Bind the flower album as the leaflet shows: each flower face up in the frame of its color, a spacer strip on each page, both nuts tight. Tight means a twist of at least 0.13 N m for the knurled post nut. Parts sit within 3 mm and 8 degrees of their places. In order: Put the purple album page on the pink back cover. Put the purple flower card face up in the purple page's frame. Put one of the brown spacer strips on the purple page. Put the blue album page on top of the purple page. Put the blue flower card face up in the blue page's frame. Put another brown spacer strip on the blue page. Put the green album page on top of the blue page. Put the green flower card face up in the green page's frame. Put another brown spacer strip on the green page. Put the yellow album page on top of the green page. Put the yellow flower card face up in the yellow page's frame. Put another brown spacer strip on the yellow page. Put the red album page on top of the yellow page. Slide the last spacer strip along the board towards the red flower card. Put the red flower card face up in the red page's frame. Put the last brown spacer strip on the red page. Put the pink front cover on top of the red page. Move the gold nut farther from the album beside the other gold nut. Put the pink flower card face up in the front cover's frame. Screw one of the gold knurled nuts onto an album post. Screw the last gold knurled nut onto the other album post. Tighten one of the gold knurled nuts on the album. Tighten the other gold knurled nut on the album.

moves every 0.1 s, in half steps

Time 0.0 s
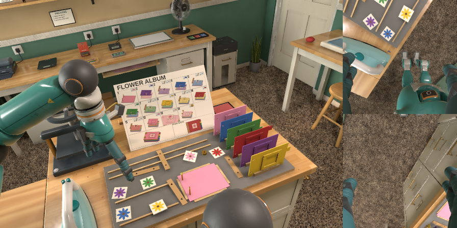C536 R508624287500600500424500564126t500425646i512574647m488574647e532591221 L447612357499600500576501435126t500575645i512426647m488426647e382588352

hold
R500494500e507506506 L499494498
R499480498e516510517 L497478497e498480494
R498462496502500499500e518504523 L497460497502500499500e497464493
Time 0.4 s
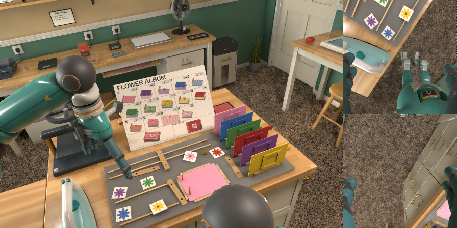C536 R507621287500600500423500564126t500425646i512574647m488574647e534592222 L447608357499600500576501435126t500575645i512426647m488426647e382586351

R497448497e512492523 L498448496e498454490
R497438497501500497500e505484524 L498438496501500497500e501448487
R499446498e500476515 L497446497e500452489
R499454498e494462500 L497454499502500499500e498454490
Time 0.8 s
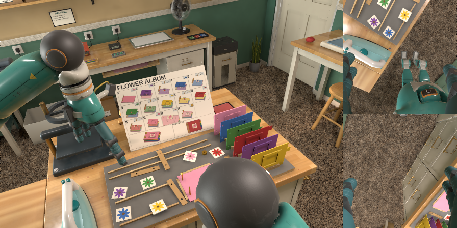C536 R507609286501600501423500564126t500425646i512574647m488574647e535588227 L446596356501600501576500436126t500575645i512426647m488426647e381576349

R499456498500500500500e488454492 L499454498e499452487
R499456498e485454491 L499454498e500452485
R500458500e484456492 L501460502e502456484
R502470504e484466494 L504474505498500501500e505464485
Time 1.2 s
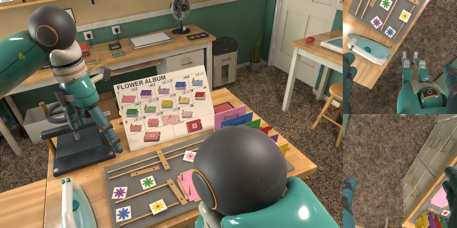C536 R507600286501600501423500564126t500425646i512574647m488574647e532578225 L446587356501600502576501436126t500575645i512426647m488426647e381566345

R506488508498500501500e486476493 L508490508496500502500e505472485
R508508508497500503500 L508508510497500503500
R504510505 L505512507
L502508504
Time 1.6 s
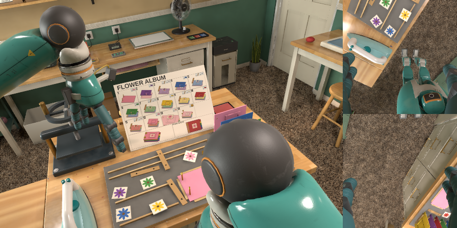C536 R508600287499600499423500564126t500425646i512574647m488574647e531576225 L447588357498600499576501435126t500575645i512426647m488426647e383563344

hold
hold
R499498498
B501498502
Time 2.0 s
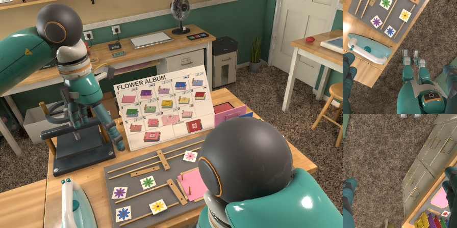C536 R508599287500600500423500564126t500425646i512574647m488574647e530576224 L447587357499600500576501436126t500575645i512426647m488426647e383563344

B504496505
B506493509
B509490513
B511487516
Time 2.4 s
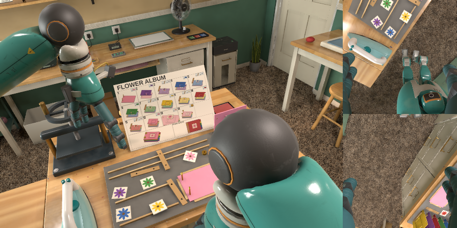C536 R510599290500600500421500562126t500425646i512574647m488574647e534576227 L448587358499600500578501438126t500575645i512426647m488426647e384563343

B513484519
B515482522
B517480525
B519478528
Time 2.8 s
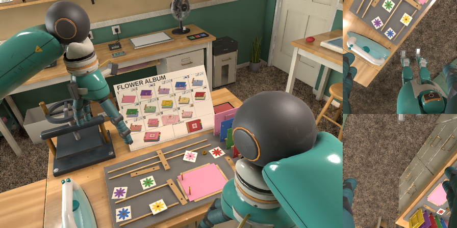C536 R516599296500600500418500557126t500425646i512574647m488574647e545576236 L450587360499600500582501443126t500575645i512426647m488426647e387563341

B521475531
B523473533
B525471536
B527470538
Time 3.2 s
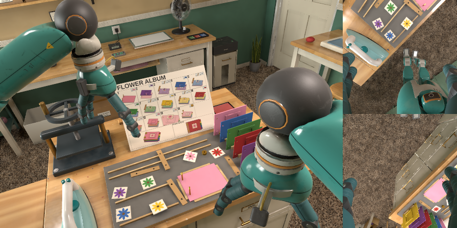C536 R526599308500600500412500547126t500425646i512574647m488574647e559576249 L452587364499600500588501452126t500575645i512426647m488426647e391563339

B529468540
B530467542
B531466544
B532464545
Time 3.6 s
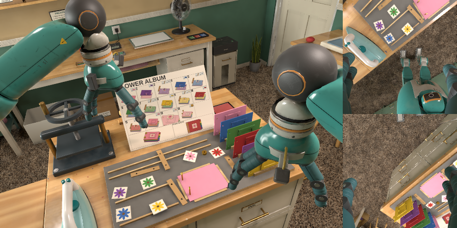C536 R535599323500600500407500536126t500425646i512574647m488574647e575576269 L455587370499600500593501464126t500575645i512426647m488426647e398563336

B532463546
B533463548
B534462549
B535461549
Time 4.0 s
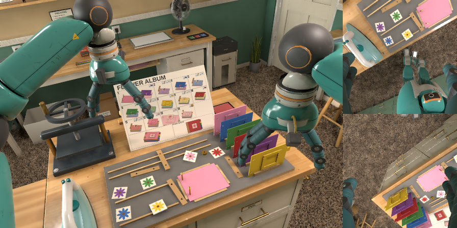C536 R543599341500600500402500522126t500425646i512574647m488574647e590576293 L457587376499600500597501478126t500575645i512426647m488426647e405563334

B535461549
B535461549
B535462549
B534462549
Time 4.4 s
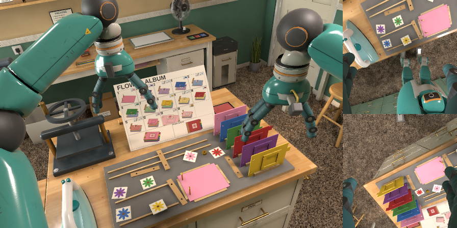C536 R549599361500600500400500507126t500425646i512574647m488574647e602576320 L459587382499600500600501492126t500575645i512426647m488426647e413563334

B534462548
B533463547
B532464546
B531465545
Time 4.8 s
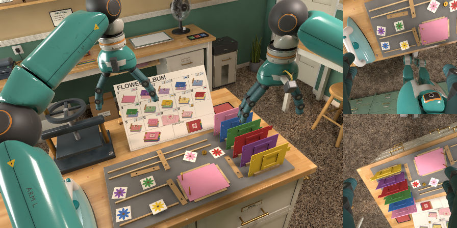C536 R551599380500600500400500493126t500425646i512574647m488574647e610576347 L459587389499600499600501506126t500575645i512426647m488426647e420563334

B530466543
B529467541
B528468539
B526470537
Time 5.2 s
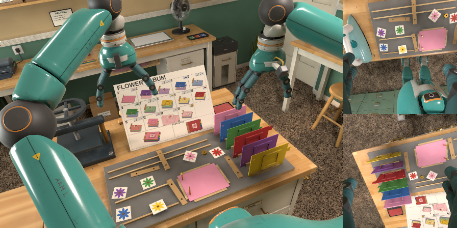C536 R551599395500600500402500482126t500425646i512574647m488574647e613576372 L458587394499600499599501517126t500575645i512426647m488426647e427563336

B524473535
B522475532
B520476529
B518478527
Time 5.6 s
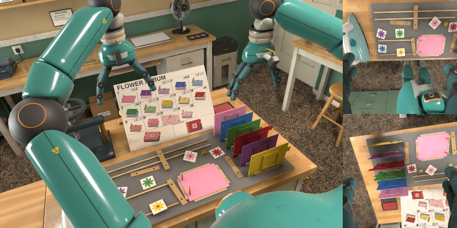C536 R549599410500600500404500472126t500425646i512574647m488574647e614576392 L457587399500600499596501528126t500575645i512426647m488426647e432563337

B517481524
B515484521
B512486517
B509489514
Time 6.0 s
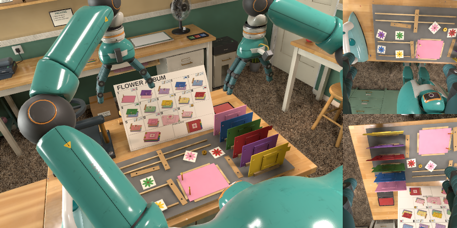C536 R548599418500600500406500467126t500425646i512574647m488574647e613576405 L456587401500600499594501533126t500575645i512426647m488426647e435563339

B507491511
B505494507
B503497504
hold
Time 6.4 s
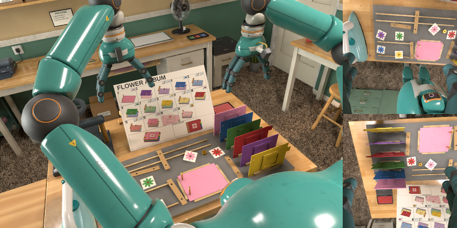C536 R547599421500600500407499464126t500425646i512574647m488574647e613576410 L456587402499600499594501535126t500575645i512426647m488426647e436563339

hold
hold
hold
hold
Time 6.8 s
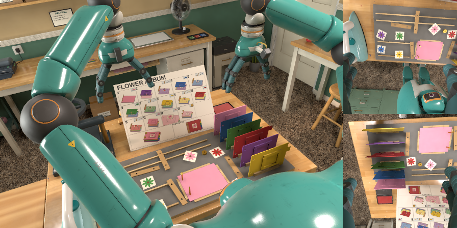C536 R547599420500600500407500464126t500425646i512574647m488574647e613576410 L456587402499600499594501535126t500575645i512426647m488426647e436563339

hold
L500500500
hold
hold
E497508
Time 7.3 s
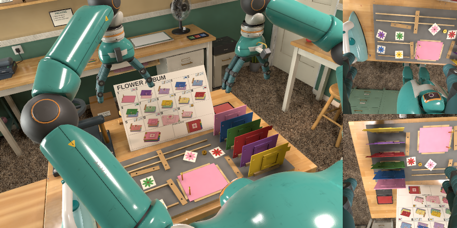C536 R547599420500600500407500464126t500425646i512574647m488574647e613576410 L456587402499600499594501535126t500575645i512426647m488426647e436563339

E489531
E480558
E475573
E477566
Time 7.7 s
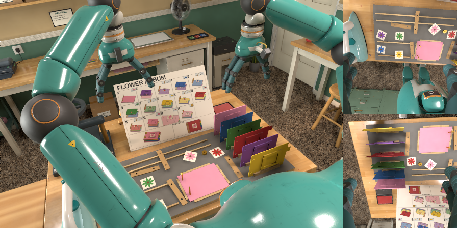C536 R547599420500600500407500464126t500425646i512574647m488574647e613576410 L456587402499600499594501535126t500575645i512426647m488426647e436563339

hold
hold
hold
hold
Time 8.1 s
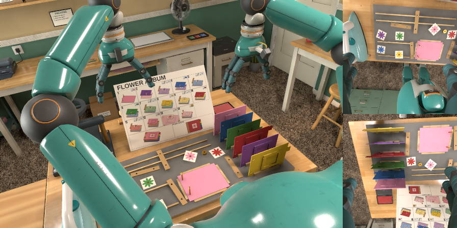C536 R547599420500600500407500464126t500425646i512574647m488574647e613576410 L456587402499600499594501535126t500575645i512426647m488426647e436563339

hold
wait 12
R499502502502502501500
R496504507502504504500
R492508514504506505500
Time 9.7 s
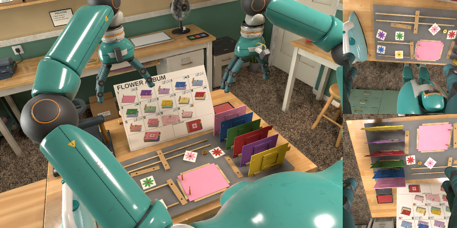C536 R546600421498600501406498466126t500425646i512574647m488574647e613576410 L456587402499600499594501535126t500575645i512426647m488426647e436563339

R487510518506508509500
R484512523510512511500
R480514528512514515500
R478516536513516517500
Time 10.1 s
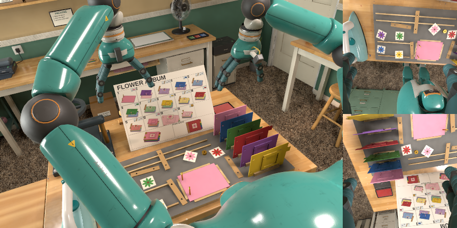C536 R543602426491599508404493473126t500425646i512574647m488574647e614578410 L456587402499600499594501535126t500575645i512426647m488426647e436563339

R475516541515518521500
R473514547519518523500
R470514552521518527500e522512499
R468512556522518530500e523510498
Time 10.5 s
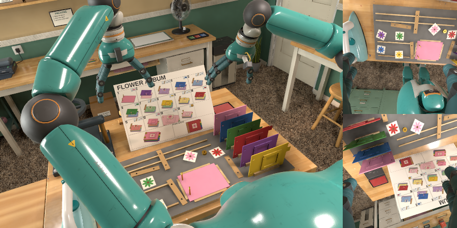C536 R535606438474593525404477486126t500425646i512574647m488574647e618581411 L456587402500600499594501535126t500575645i512426647m488426647e436563339

R469508558523518531500
R469502558524518534500
R469496558526514537500
R471490555528510538500e531518496
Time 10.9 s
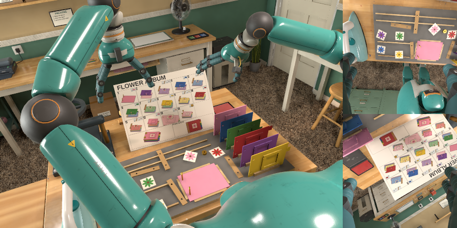C536 R529606450459581542409458491126t500425646i512574647m488574647e622585411 L456587402500600499594501535126t500575645i512426647m488426647e436563339

R471486548529508541500e532516494
R470480540528504543500e532520494
R469478531528498543500e532522494
R471470517528490543500e534520490
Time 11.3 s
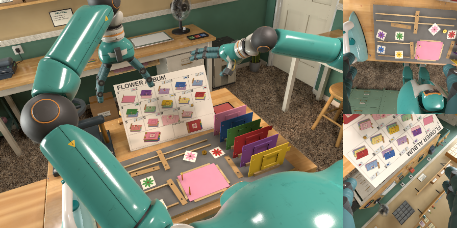C536 R521600459436551558428433480126t500425646i512574647m488574647e629588410 L456587402500600499594501535126t500575645i512426647m488426647e436563339

R472474499527484540500e533524492
R473472483525478539500e531524491
R474476463524472538500e532524489
R476476443521466534500e532518487
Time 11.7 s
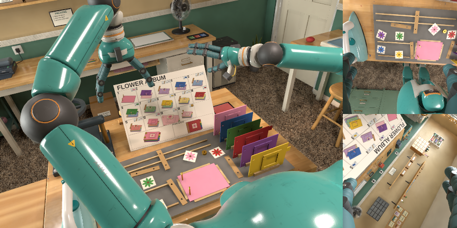C536 R515594454416520551455422457126t500425646i512574647m488574647e635593408 L456587402500600499594501535126t500575645i512426647m488426647e436563339

R481488425519458530500e530516486
R486492409519452526500e531516484
R492500394518448520500e528516485
R498506381519444514500
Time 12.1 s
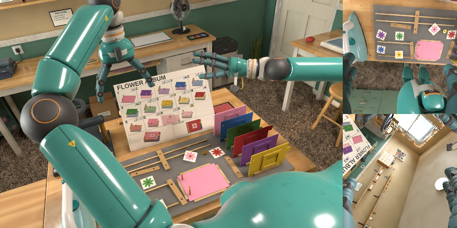C536 R512592432402499520488424437126t500425646i512574647m488574647e642597405 L456587402500600499594501535126t500575645i512426647m488426647e436563339

R507514375522442506500
R515518373525440501500e516506489
R525528375529438494500e512506491
R534544384533440488500e509504494
